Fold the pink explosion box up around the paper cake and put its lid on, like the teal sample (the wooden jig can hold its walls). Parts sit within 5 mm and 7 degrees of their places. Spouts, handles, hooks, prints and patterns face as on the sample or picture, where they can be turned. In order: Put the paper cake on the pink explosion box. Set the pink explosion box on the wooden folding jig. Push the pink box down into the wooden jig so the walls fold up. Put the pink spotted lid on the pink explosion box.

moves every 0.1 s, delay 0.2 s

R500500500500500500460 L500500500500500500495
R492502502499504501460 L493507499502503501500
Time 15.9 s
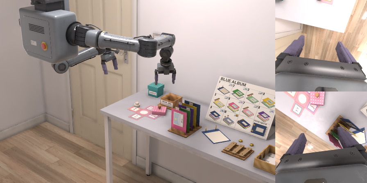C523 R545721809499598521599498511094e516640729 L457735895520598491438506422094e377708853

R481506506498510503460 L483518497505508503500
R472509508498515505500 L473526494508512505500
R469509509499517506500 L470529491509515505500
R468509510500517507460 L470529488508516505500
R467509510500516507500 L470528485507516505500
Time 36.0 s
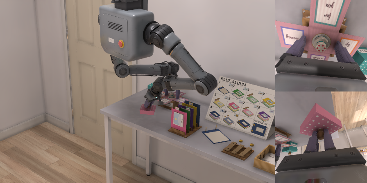C523 R519762812468585541421500438020e593689725 L563777882500600500424500565086e477716857

hold
L500500500500500500460
L500500500500500500460
L500500500500500500460
hold
hold
L500500500500500500461
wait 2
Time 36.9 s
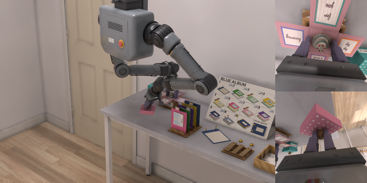C523 R519762812468585541421500438020e593689725 L563777882500600500424500565046e477716857

hold
hold
L500500500500500500497
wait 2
L500502500
L499504500
L499507500
L499511500
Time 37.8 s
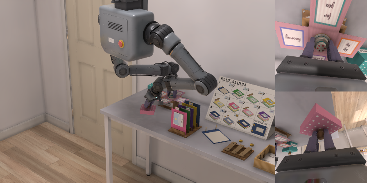C523 R519762812468585541421500438020e593689725 L563777882500600500424500565039e477716857

L499514499
L499517499
L498521499
L498524501
L500522501
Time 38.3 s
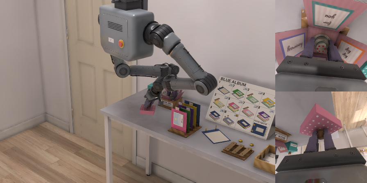C523 R519762812468585541421500438020e593689725 L563782882500600500424500565039e478716856

L500517500
L500510500
L500506500
L500504500
hold
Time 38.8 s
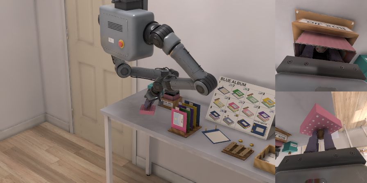C523 R519762812468585541421500438020e593689725 L563790882500600500424500565039e480716855

hold
L500502500500500500507
hold
hold
hold
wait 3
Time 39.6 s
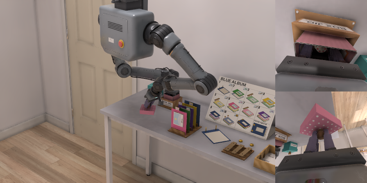C523 R519762813468585541421500438020e593689725 L563790882500600500424500565045e480716855

hold
L499488500
L499472500
L500459501
L499452500500500499500
L491454497501500496500
R500499501 L480462492503500492500
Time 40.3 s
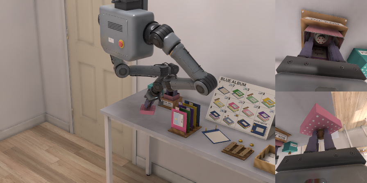C523 R519762812468585541421500438020e593689725 L563774882501600500424501565046e476717857

R504491508 L466478488504500489500
R510483518500501500500 L457493485505500488500
R519484531500505500500 L454499483505500487500
R526490542500509500500 L454499483505500486500
R529495547500510500500 L456499483505500487500
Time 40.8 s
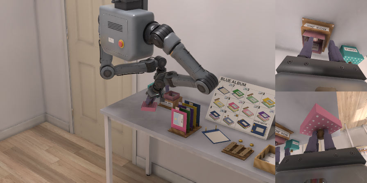C523 R524756820469585543419500441020e596689731 L545763875522597508425511565046e445718854

R530498548500511499500e507504534 L460499485504500489500
R530499548500511499500e505504534 L468499489503500491500
R530500547501511499500e503504532 L477500491503500493500
R530500547501511500500 L488501496
R531500547500511500500 L497500499
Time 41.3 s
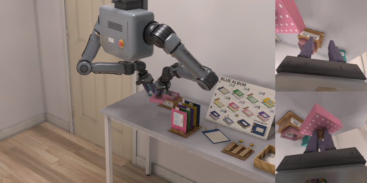C523 R540755847479585548409501459020e599691749 L525762867540590515428521567046e414707848

R531500547500511499500
R529500546501511499500 L500500500500500500500
R527501544501510500500
R526500540500510500500e497498530
R521500532500508500500
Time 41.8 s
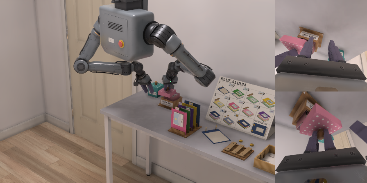C523 R556756873489585552402501478020e597693767 L524762867541590516428521567046e413706848

R515500523500505499500
R508500512500503499500 L500501499
hold
hold
hold
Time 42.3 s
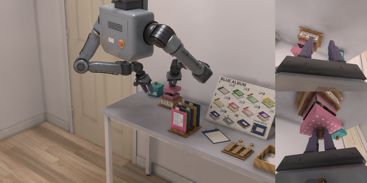C523 R563755884495585553401502487020e596692775 L524762867541590516428521567046e413706848

hold
hold
R500507498503500500500
R499513496506500500500
R499513496
R500509499
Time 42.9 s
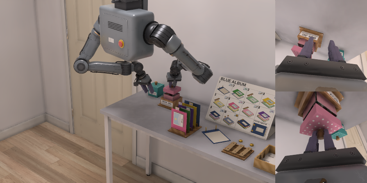C523 R563758883495583556401502487020e595694772 L524762867541590516428521567046e413706848

R501505503
R499503504499500500500
R499505504496500500500 L500500500
R500507503494500500500
R501509501495500500500
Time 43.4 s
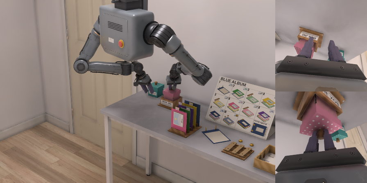C523 R563762884495583555401502487020e594694774 L524762867541590515428521567046e413706848

R500511499
R500512498
R500511499
hold
R500502500
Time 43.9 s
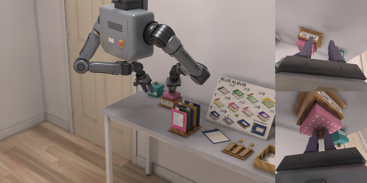C523 R563768884494586551401501487020e592695776 L524762867541590516428521567046e413706848

hold
hold
R500502500500500500526
hold
hold
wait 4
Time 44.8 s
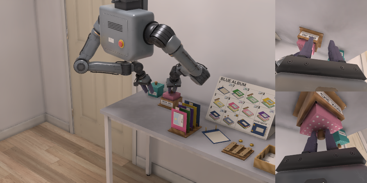C523 R563768884494586551401501487041e592696776 L524762867541590516428521567046e413706848

hold
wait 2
R500486494
R501470488e512491490
R503459485e515488489
R503455484e514488491
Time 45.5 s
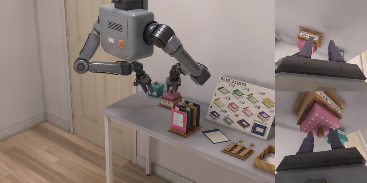C523 R563764882494586551401501487046e593695775 L524762867541590516428521567046e413706848

R502462486
R502472490
R501485495
hold
R499500500
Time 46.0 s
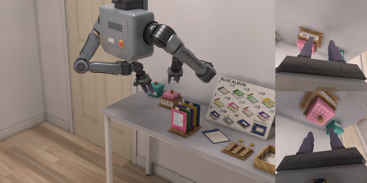C523 R564744875495586552401501487046e600689770 L524762867541590515429521567046e413706848

hold
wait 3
R499500501
hold
hold
hold
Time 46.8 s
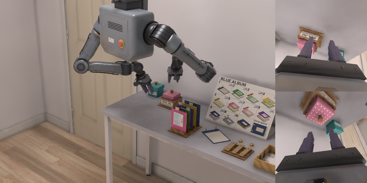C523 R563744875494586551401501487046e600689770 L524762867541590516428521567046e413706848

hold
hold
hold
hold
hold
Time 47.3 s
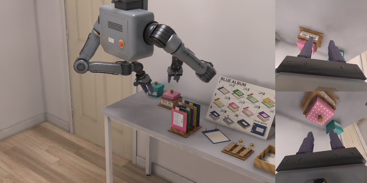C523 R563744875494586551401501487046e600689770 L524762867541590516428521567046e413706848

hold
hold
hold
hold
hold
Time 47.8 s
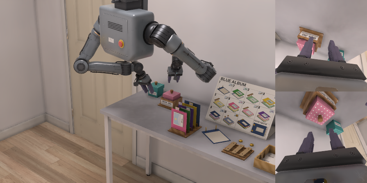C523 R563744875494586551401501487046e600689770 L524762867541590516428521567046e413706848

done
